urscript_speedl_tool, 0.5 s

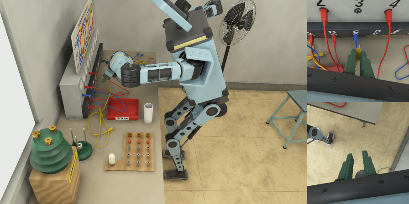R 182 1015 1983, -21 97 -12, -50 -1 86, 22. L -254 973 1363, -52 85 12, 23 1 97, 11. Base. Camera 1117, 4 64 77, 100 -6 0

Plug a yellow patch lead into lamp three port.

speedl(in_tool([0.000, 0.000, 0.000, 0.00, 0.00, 0.00]), a=5) # right
rq_move(205) # right
speedl(in_tool([0.070, 0.018, 0.052, 0.24, 0.00, -0.38]), a=5) # left
rq_move(254) # left
set_base([0.000, 0.000, 0.000])
